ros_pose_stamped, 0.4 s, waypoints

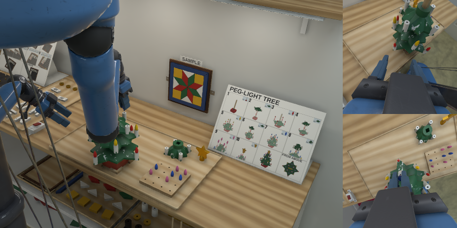R 528 -55 247, 26 -9 -96, -35 -94 0, 12. L 407 141 198, 36 -62 -70, -86 -50 0, 62. Base. Camera -604 -678 989, 80 30 -52, 37 -93 4
right_pose: {position: {x: 0.5281, y: -0.0552, z: 0.2470}, orientation: {x: 0.975, y: -0.177, z: 0.136, w: 0.024}}
right_gripper: {position: 0.0116}
left_pose: {position: {x: 0.4070, y: 0.1410, z: 0.1979}, orientation: {x: 0.799, y: -0.458, z: 0.339, w: 0.194}}
left_gripper: {position: 0.0621}
base: {forward: 0.0000, left: 0.0000, turn_left: 0.000}

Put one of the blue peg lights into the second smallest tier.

right_pose: {position: {x: 0.5285, y: -0.0550, z: 0.2427}, orientation: {x: 0.975, y: -0.177, z: 0.136, w: 0.024}}
right_gripper: {position: 0.0000}
left_pose: {position: {x: 0.4070, y: 0.1409, z: 0.1979}, orientation: {x: 0.799, y: -0.458, z: 0.339, w: 0.194}}
base: {forward: -0.0005, left: 0.0001, turn_left: 0.000}
